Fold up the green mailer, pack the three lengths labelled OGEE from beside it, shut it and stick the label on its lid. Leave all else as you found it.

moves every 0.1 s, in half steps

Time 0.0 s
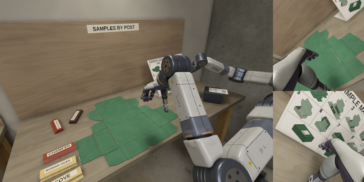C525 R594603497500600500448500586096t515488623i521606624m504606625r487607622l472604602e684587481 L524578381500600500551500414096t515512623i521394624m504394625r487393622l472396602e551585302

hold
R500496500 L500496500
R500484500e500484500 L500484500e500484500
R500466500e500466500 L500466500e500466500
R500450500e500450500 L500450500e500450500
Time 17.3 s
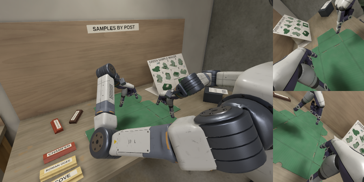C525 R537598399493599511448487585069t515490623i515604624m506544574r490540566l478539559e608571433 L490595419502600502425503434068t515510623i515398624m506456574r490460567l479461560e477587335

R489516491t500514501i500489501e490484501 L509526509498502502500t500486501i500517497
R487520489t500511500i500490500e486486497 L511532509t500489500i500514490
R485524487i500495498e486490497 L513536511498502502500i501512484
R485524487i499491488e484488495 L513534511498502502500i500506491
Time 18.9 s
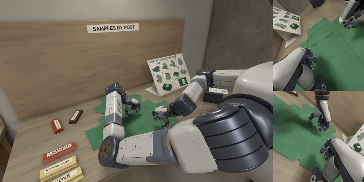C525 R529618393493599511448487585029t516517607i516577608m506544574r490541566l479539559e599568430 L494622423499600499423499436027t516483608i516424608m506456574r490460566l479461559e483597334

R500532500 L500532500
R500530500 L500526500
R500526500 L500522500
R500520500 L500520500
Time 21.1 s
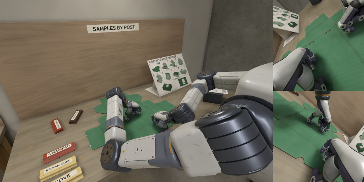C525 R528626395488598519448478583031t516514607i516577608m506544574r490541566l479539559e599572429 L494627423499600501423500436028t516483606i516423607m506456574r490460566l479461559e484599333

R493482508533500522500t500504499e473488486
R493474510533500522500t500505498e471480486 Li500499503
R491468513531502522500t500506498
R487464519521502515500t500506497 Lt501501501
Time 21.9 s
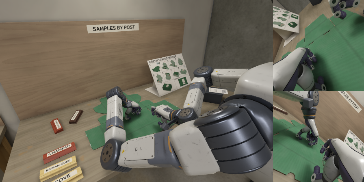C525 R525613399474587542454450574025t516520605i516577608m506544574r490541566l479539559e595566428 L494627424499600501423500436027t515483607i516424607m506456574r490460566l479461559e484599333

R493492510
Rt500498501 Lt502502501i499497504
hold
Rt500499500
Li499496503
Lt502502500
R494504506
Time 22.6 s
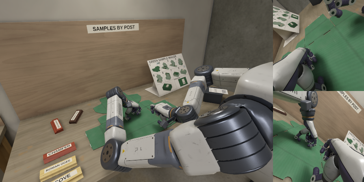C525 R525612400474587542455450574028t516517607i516577608m506544574r490541566l479539559e595565428 L494627424499600501423500436028t515483607i516424607m506456574r490460566l479461559e484599333

R495506508 Lt503502500i499495503
hold
Li499495504
hold
Li499495504
R496504502 Lt503503501
R498510500494500494500 L500542496i499494504
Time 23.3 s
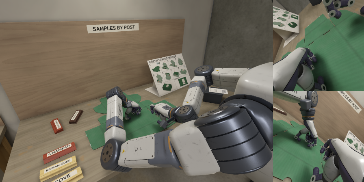C525 R525612400474587542455450574028t516517607i516577608m506544574r490541566l479539559e595565428 L494627424499600501423500436027t516483606i516424607m506456574r490460566l479461559e484599333

R502516496485500491500e504502502 L500544496
R505526492477500485500
R509532487471498482500 Lt504503501
R511538485467498478500
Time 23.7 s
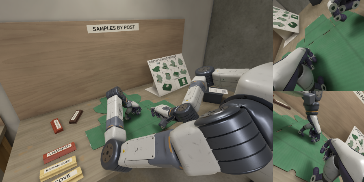C525 R527616398480593531451463579028t516517607i516577608m506544574r490541566l479539559e597567429 L494627424499600502423500436028t516483606i516424607m506456574r490460566l479461559e484599333

R513540485467498478500 Li499493504
R509538489473500482500
R504536494481500487500
R498534502490500493500e504508500
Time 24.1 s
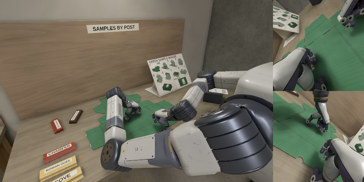C525 R529623394491599514447484583028t516517607i516577608m506544574r490541566l479539559e601572430 L494627424499600502423500436028t516483606i516424607m506456574r490460566l479461559e484599333

R494536506 Li498492504
R491524515
R487514519 Lt504504501
R486508525
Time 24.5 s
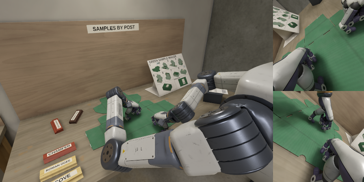C525 R529627395492599512447486584028t516517606i516577608m506544574r490541566l479539559e601572430 L494627424499600502423500436028t516483606i516424607m506456574r490460566l479461559e484599333

R484508525
Lt505504501
R489508519504502502500 Li498491505
R491502517515502509500t501503499
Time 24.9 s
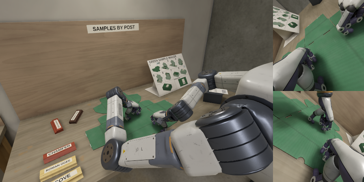C525 R528626396493599511446487583032t516514607i516577608m506544574r490541566l479539559e602572430 L494627424499600502423500436028t515483606i516424607m506456574r490460566l479461559e484599333

R491496515525502516500t501504499
R491490513533500522500t501505499
R491486513536500524500t501506498e475490488
R491478515536502524500t501507497e473486488
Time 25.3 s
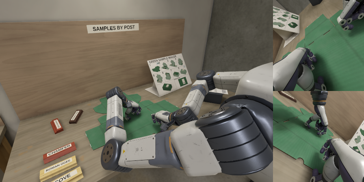C525 R528624396482594528449466579033t516513608i516577608m506544574r490541566l479539559e598572428 L494627424499600502423501436028t516483607i516424607m506456574r490460566l479461559e484599333

R489470517531502522500t500508497e475482490 Li498490504
R483464521521502515500t500508496e484478495 Lt505504501
R480462527t501508496
R476464534504502504500t502508496
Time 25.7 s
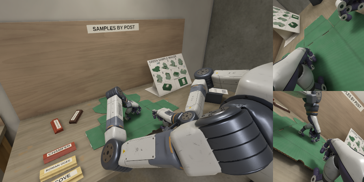C525 R527617398473587542453451573026t516519606i516577608m506544574r490541566l479539559e595568427 L494627424499600502423501436029t516483607i516421608m506456574r490460566l479461559e484599333

R480470529t501500500
R487478517t500496502 Li499493504
Rt499495502
Li499494504
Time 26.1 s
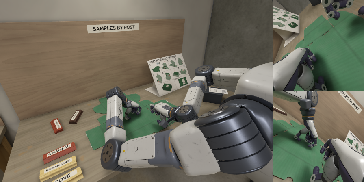C525 R525612401473586542454450573027t516518606i516577608m506544574r490541566l479539559e596565429 L494627424499600502423501436029t516483607i516421607m506456574r490460566l479461559e484599333

R496504504 Lt504504501
hold
R494504504 Li499495504
R488508493494498494500
R481514479485496489500 L500546494
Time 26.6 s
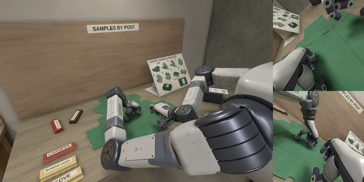C525 R524613400474588540452452574029t516517607i516577608m506544574r490541566l479539559e596565429 L495627424499600502423501436029t516484607i516422608m506456574r490460566l479461559e484599333

R471520462475494484500e481510483 Lt503504501i499495504
R463526448469494478500e481530479
R458532443464492474500e482558469 Li499496504
R460540442464492474500e488578463 Lt503503501
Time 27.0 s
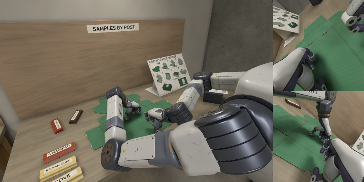C525 R518618389486597521444475579029t516517607i516577608m506544574r490541566l479539559e592571425 L495627424499600502423501436029t516484607i516422608m506456574r490460566l479461559e484599333

R469548462475494482500e496570468
R481554481485496491500e504558476
R488548499494498496500e511548483 Li499496504
R492534505e511538489
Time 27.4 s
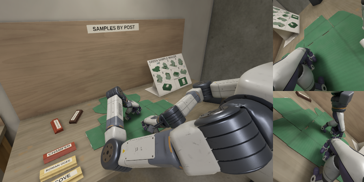C525 R515626385492599511441486579029t516517607i516577608m506544574r490541566l479539559e592583419 L495627424499600502423501436029t516484607i516422608m506456574r490460566l479461559e484599333

R491518511 Lt502502501
R489512515 Li499497504
R487512521t501500500
R487512521
